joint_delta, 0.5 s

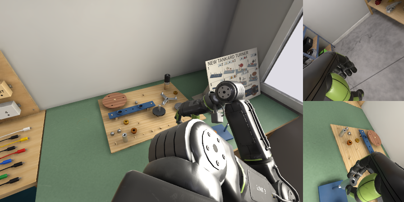R joints -48 11 96 130 88 -97 -37, 53 -493 134, -1 -1 -100, 100 -8 -1, 13, tips 15 32 124, 23 60 125, 6 61 125, -10 43 56, -22 42 50. L joints -47 59 92 132 68 -109 41, 221 533 284, 1 0 -100, -71 -71 -1, 41, tips 15 -19 124, 21 -75 125, 4 -75 125, -13 -75 121, -28 -76 109. Torso joints 466. Base. Head -70 40. Camera 47 -79 595, 26 -72 -64, -94 -34 0

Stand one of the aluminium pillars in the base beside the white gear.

R508490491488499506485487t501517495i498491497m500493497r500500500l501499500 L500500500500500500500499t500500500i500500500r500500500l500500500 B500500500
